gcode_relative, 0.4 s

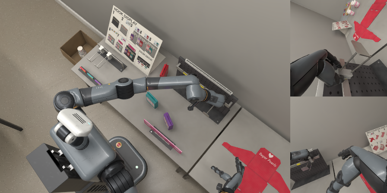R 480 -473 360, 32 71 -63, 91 -42 -2, 96, tips 17 -13 122, 29 106 123, 6 107 125, -18 107 121. L 726 -221 269, 55 8 -83, -35 93 -14, 8, tips 17 -28 123, 25 -60 125, 6 -45 63, -14 -42 57. Base. Camera 176 -340 1584, 19 29 -94, 76 -65 -5

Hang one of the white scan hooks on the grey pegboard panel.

T2 G91 G1 X0.3 Y-0.4 Z-16.2 A0.0 B0.0 C0.0 S0.0
